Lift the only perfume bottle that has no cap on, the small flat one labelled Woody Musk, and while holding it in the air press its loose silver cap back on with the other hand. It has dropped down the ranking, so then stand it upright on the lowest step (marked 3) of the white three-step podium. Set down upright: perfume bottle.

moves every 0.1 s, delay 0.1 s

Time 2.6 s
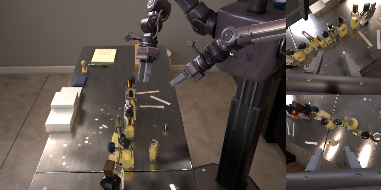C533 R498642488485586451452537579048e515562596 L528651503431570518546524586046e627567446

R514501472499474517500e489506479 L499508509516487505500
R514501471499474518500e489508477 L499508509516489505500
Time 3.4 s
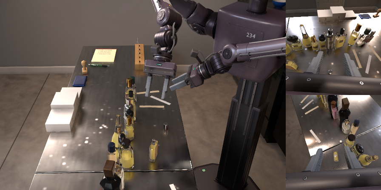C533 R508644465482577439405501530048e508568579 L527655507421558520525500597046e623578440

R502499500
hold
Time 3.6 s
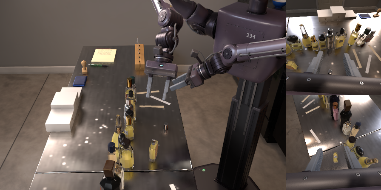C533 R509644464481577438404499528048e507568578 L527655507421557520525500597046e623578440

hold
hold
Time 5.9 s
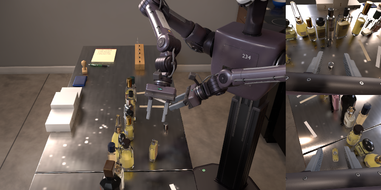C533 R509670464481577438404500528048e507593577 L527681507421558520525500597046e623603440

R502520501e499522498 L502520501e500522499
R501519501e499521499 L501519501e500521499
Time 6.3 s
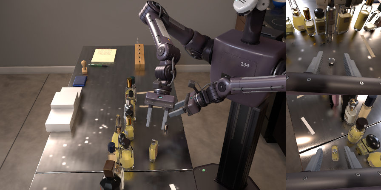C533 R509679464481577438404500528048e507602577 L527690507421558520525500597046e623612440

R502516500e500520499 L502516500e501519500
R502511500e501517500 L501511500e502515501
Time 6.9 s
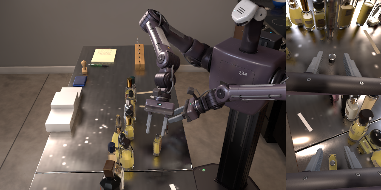C533 R509686464481576438404500528048e508611578 L527697507421557520525500597046e624620441

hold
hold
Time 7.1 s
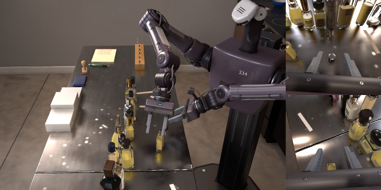C533 R509686465481576438404500528048e507611578 L527697507421558520525500597046e623620441

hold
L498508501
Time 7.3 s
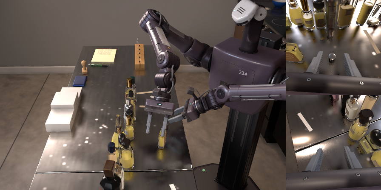C533 R509686464481577438404500528048e507611578 L527697507421558520525500597046e623620441

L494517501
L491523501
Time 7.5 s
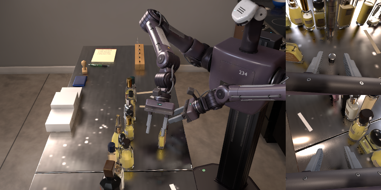C533 R509686465481577438404499528048e507611578 L527699507421558520525500597046e622621440

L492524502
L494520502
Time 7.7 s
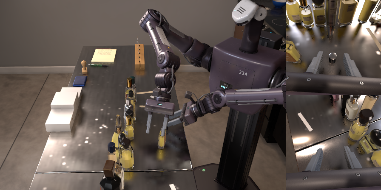C533 R509686464481577438404499528048e507611578 L524704508421558520525500597046e619624440

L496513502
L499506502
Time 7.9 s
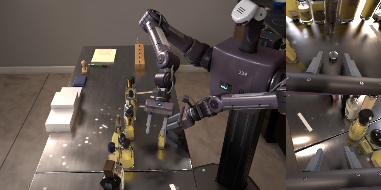C533 R509686464482577438404500528048e507611578 L523709508421558520525500597046e616628440

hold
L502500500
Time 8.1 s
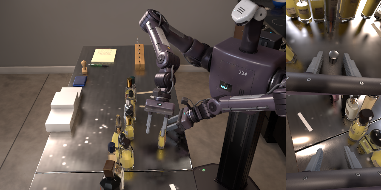C533 R509686465481577438404500528048e507611578 L522710508421558520525500597046e615629441

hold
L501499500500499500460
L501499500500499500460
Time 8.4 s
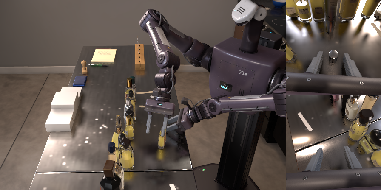C533 R509686465481577438404500528048e507611578 L522711508421558520525500597046e615629440

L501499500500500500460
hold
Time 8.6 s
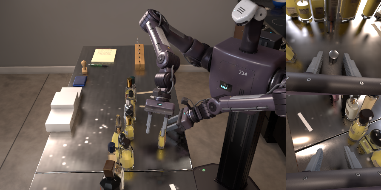C533 R509686464481577438404500528048e507611578 L522711508421558520524500597046e614629441

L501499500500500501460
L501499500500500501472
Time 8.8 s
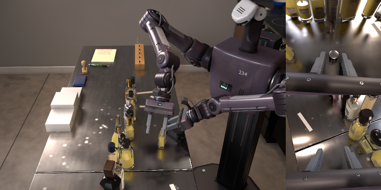C533 R509686465481577438404500528048e507611578 L522711508421558520524500597028e615629441

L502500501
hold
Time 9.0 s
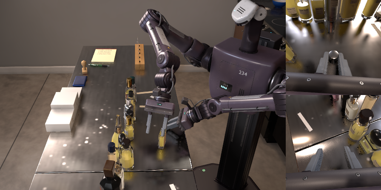C533 R509686464481577438404500528048e507611578 L522710508420557520524500597020e615629440

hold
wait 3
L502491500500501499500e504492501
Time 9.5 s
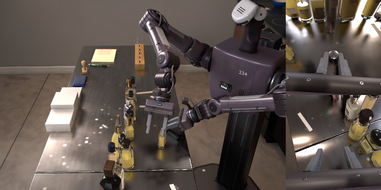C533 R509686464481577438404500528048e507611578 L522710508420557520524500597020e615629440

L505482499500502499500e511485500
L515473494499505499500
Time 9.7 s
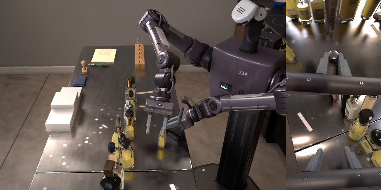C533 R509686464482577438404500528048e507611578 L523707508421558521526500597020e617626441

R503499501 L527469488499509498500
R506499506e496506504 L535468482499512497500
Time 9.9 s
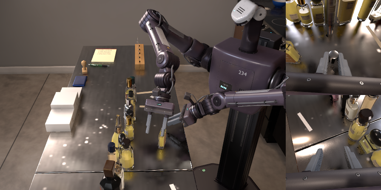C533 R508686465482577438404500528048e507611578 L526702507423559524530500595020e621624440

R509500513e492512511 L538470480499513497500
R513502523499500500500e493511519 L534470480499515498500
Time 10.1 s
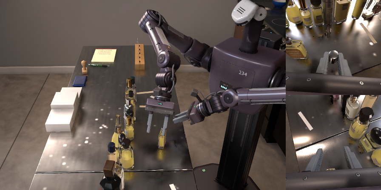C533 R510686467481577438404499528048e506613581 L536694501428561532541500591020e641619436

R516504531e496508524 L528469480500516498500
R516511531499500500500 L519470481501517499500
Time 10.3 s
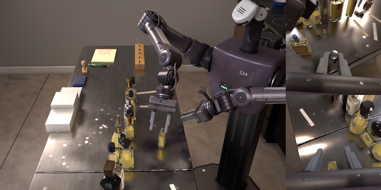C533 R513687472482576438404500528048e505614583 L541689497431562538549500587020e647619435

R514519525499500500500 L511471482501517500500
R508525511 L504475483501514500500
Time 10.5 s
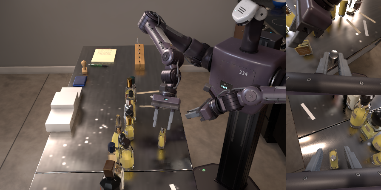C533 R516690479481575437404500528048e505616589 L545682493437562547559499580020e657620435

R501528499 L502479485501511500500
R498526494e497502484 L503485489501507500500
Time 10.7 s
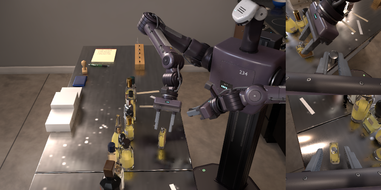C533 R517697479481575437404500528048e503619588 L546676489443561555568499573020e661620435

R499521495e497503486 L505489493501505501500
R501515497 L504494497
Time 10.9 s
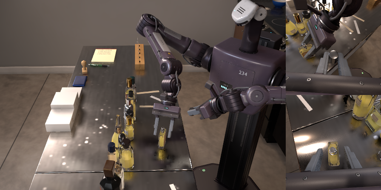C533 R517701478482576437404500528048e503618586 L546674487445561557571498571020e662620435

R501510498 L502497500
R500505499
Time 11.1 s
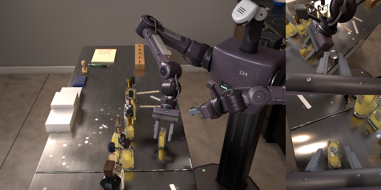C533 R517704477481575437404500528048e502619584 L547673487445560558572498570020e663621435

hold
hold
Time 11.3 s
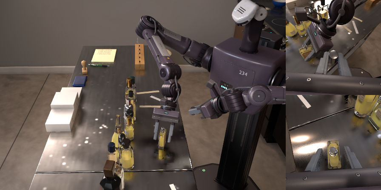C533 R517705477481575437404500528048e502620583 L547673487445560558572498570020e663620435

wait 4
L500500501
hold
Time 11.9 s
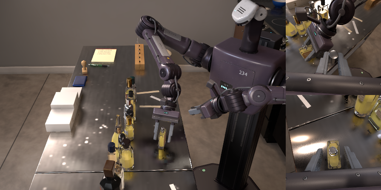C533 R517705477481575437404500528048e502620583 L547673487445560558572498570020e663620435

hold
R501500501
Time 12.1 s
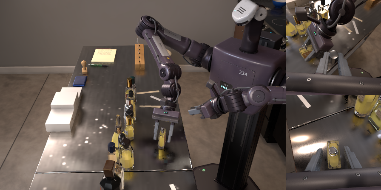C533 R517705477481575437404500528048e502620583 L546673487445560558572498570020e662620435

hold
R501499501500500500460
R501499501500500500460
R501499501500500500460
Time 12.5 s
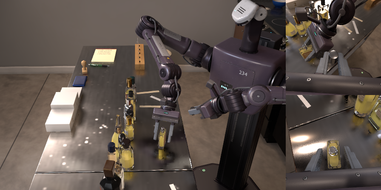C533 R517705477482575437404500528048e502620583 L546673487445560558572498570020e662620435

hold
R500499501500500500463
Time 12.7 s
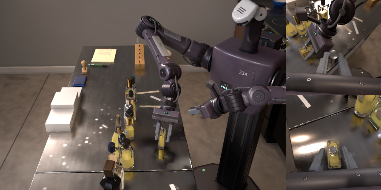C533 R517705477482576437404500528023e502620583 L546673487445560558572498570020e662620435

hold
hold
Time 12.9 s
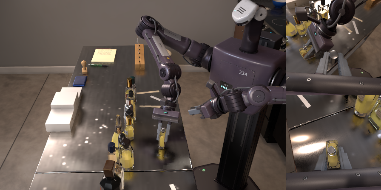C533 R517705477482576437404500528022e502620583 L546673487445560558572498570020e662620435

hold
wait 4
R501490500
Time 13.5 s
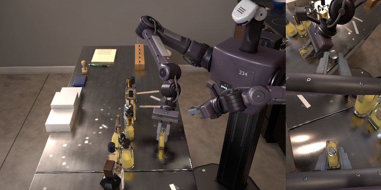C533 R516705477482576437404500528021e502620583 L546673487445560558572498570020e662620435

R501479501500499501500
R502471504501495501500
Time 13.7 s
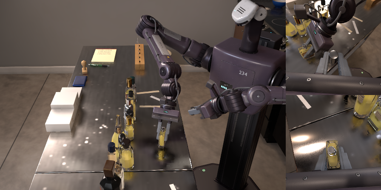C533 R516703477482576437404500528021e502619584 L546673487445560558572498570020e662620435

R502468507503489501500 L501498501
R500469511504485501500 L496493502500501500500
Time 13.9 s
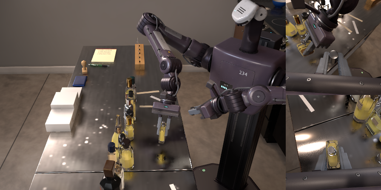C533 R517695479486577437402498520021e505617590 L547673487445560558572498570020e662620435

R499472516504483501500 L490486503501502501500
R498476519504483502500 L482478505502504503500e482493501
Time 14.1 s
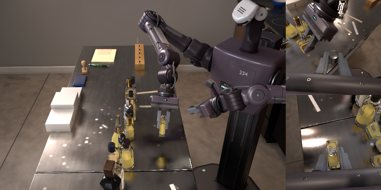C533 R517690481491578438401497510021e505617593 L545671487445560559572498569020e662620436

R498477519503482502500e502509523 L475471506504507504500e476493501
R498479520502482501500 L471467507505508506500
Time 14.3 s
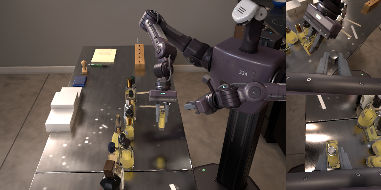C533 R516683486500580440400495493021e506619602 L539664488447556563576499565020e655618436

R497480522502482501500 L469465508505508507500
R498481522501483501500 L468466510505508507500
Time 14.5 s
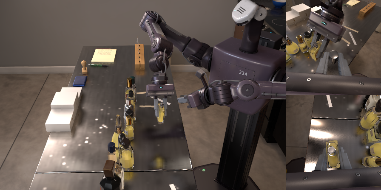C533 R515680490506581441402495483021e507620605 L533658490448552567579500561020e652618436

R499482521500485500500 L469471513505507506500
R499486518500489500500 L471479515505505506500
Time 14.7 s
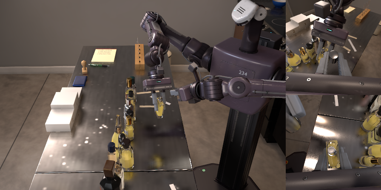C533 R515676494513581443405495471021e508623610 L526651492450548572583501556020e645618436

R499490513500493501500 L475487517504504505500
R501495506500496501500 L482498516503503504500
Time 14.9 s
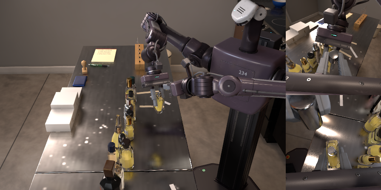C533 R514674498518581444407495463021e509625613 L519647496451543576585503553020e637619437

R502497502 L489507515
L495510510501500501500
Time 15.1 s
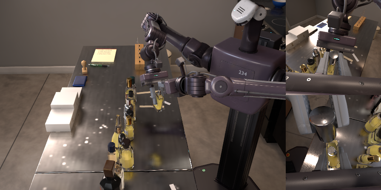C533 R514673499519581444408494461021e509625614 L515648499452541578586504551020e632620437

L499509505
L501505501
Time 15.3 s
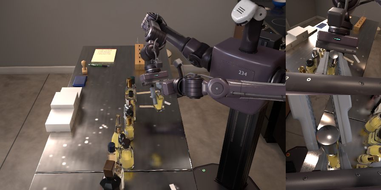C533 R514673499518581444408494461021e509625614 L514650501452540578586504551020e629621438

hold
R501499500
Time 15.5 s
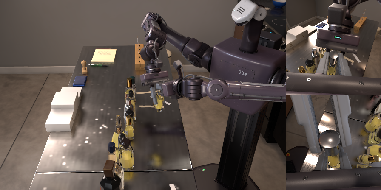C533 R514673499518581444408494461021e509625614 L514651501452540578586504551020e629622437

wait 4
L503499499
hold
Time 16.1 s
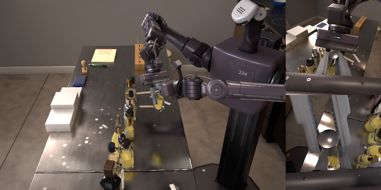C533 R514673499518581444408494461021e509625614 L514651501452540578586504551020e629621437

L502499500
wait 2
L502504501500500501500
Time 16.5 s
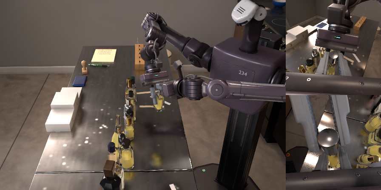C533 R514673499518581444408494461021e509625614 L514651501452540578586504551020e629621437

L501509502
L501511501
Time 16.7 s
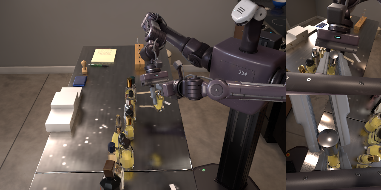C533 R514673499518581444408494461021e509625614 L514652501452540578586504551020e629622437

L502509500
L502506499
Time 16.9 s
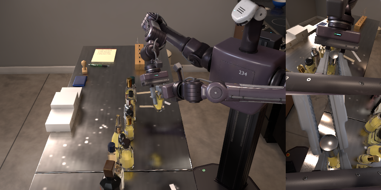C533 R514673499518581444408494461021e509625614 L514654501451540578586504551020e629623437

L502505500499500500500
L501503502
